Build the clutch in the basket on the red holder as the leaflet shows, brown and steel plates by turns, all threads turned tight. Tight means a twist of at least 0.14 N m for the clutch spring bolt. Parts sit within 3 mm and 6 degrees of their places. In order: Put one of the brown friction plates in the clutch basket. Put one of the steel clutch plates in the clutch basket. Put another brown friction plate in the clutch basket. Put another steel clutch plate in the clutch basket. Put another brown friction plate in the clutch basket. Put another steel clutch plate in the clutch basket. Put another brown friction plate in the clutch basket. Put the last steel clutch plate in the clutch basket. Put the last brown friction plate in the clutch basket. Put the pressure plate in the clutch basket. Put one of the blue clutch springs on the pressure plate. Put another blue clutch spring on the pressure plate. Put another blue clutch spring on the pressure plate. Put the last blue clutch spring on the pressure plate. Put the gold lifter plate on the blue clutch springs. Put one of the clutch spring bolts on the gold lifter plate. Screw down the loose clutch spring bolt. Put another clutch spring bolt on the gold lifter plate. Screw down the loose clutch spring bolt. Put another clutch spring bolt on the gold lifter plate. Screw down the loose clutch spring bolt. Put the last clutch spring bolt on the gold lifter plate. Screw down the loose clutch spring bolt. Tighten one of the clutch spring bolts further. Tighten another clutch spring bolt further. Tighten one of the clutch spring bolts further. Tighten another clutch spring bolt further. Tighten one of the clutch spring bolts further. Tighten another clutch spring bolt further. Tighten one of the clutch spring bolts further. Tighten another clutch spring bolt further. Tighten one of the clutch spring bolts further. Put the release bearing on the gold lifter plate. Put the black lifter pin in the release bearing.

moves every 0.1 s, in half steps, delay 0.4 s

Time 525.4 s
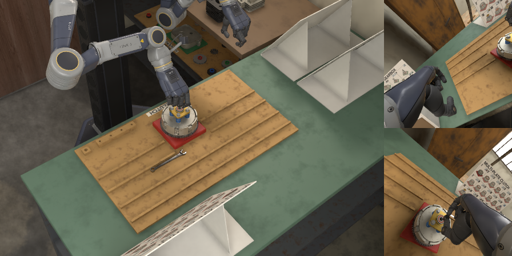C550 R497791521502600497560497420004t518533606i519559609m506545565r490542558l478541553e418730496 L543775582500600500439500579024t516480606i516426608m506456574r490460566l478461559e488782630

R498502501
R498504500
R498506500
R498508500
R498506501
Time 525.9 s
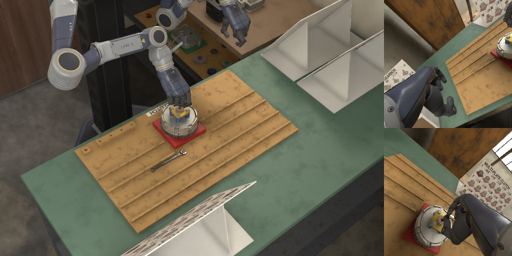C550 R498791522502600497560496420004t518533606i519559609m506545565r490542558l478541553e419731497 L543775582500600500439500579024t516480606i516426608m506456574r490460566l478461559e488782630

R498504501
hold
hold
hold
R500500502
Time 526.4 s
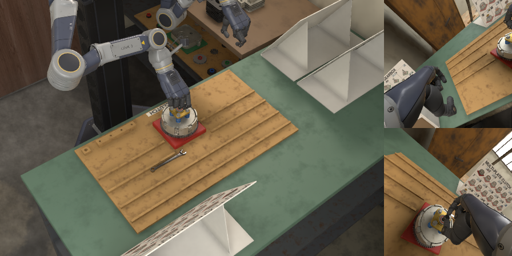C550 R497793522502600497560496420004t518533606i519559609m506545565r490542558l478541553e418732497 L543775582500600500439500579024t516480606i516426608m506456574r490460566l478461559e488782630

R501500502t499501499i500495497
hold
R500500502
R498502501
R498504501
hold
R500502500
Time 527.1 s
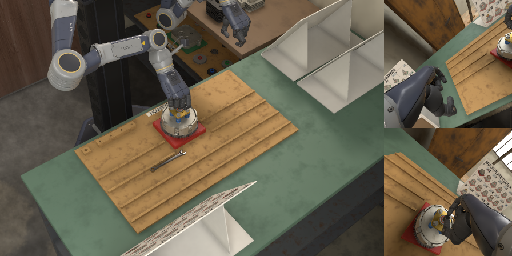C550 R498794522502600497560496420004t518533607i518558609m506545565r490542558l478541553e419732497 L543775582500600500439500579024t516480606i516426608m506456574r490460566l478461559e488782630

R500502500
hold
hold
R498500501
R496502501
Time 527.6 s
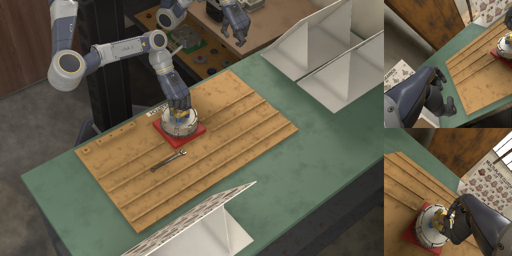C550 R498795522502600497560496420004t517533607i518558608m506545565r490542558l478541553e418732497 L543775582500600500439500579024t516480606i516426608m506456574r490460566l478461559e488782630

R496504501
R498504501
R498504501
R498504501
hold
R498502501
